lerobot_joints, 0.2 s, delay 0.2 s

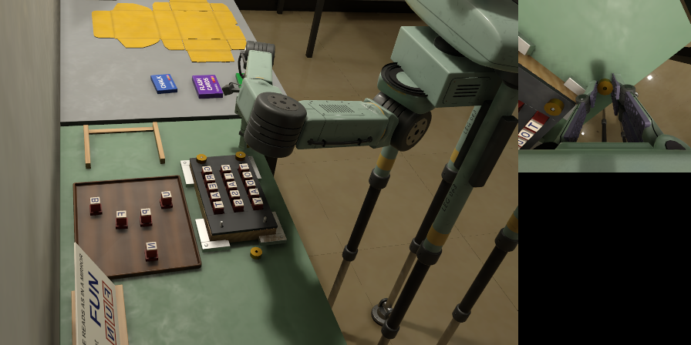R joints -24 103 91 133 81 80 -63, 482 -241 39, 0 0 -100, -71 -70 0, 23. Torso joints 620. Base. Camera 880 838 879, -30 -71 -63, -95 28 14
{"j1.pos": -23.5, "j2.pos": 103.4, "j3.pos": 91.0, "j4.pos": 132.8, "j5.pos": 80.7, "j6.pos": 80.4, "j7.pos": -62.8, "grip.pos": 19, "t1.pos": 619.6, "forward.pos": 0.0, "left.pos": 0.0, "turn_left.pos": 0.0}

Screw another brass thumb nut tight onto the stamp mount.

{"j1.pos": -38.8, "j2.pos": 109.0, "j3.pos": 81.8, "j4.pos": 137.3, "j5.pos": 71.1, "j6.pos": 81.5, "j7.pos": -85.8, "grip.pos": 13, "t1.pos": 618.5, "forward.pos": -0.1, "left.pos": -0.1, "turn_left.pos": 0.0}
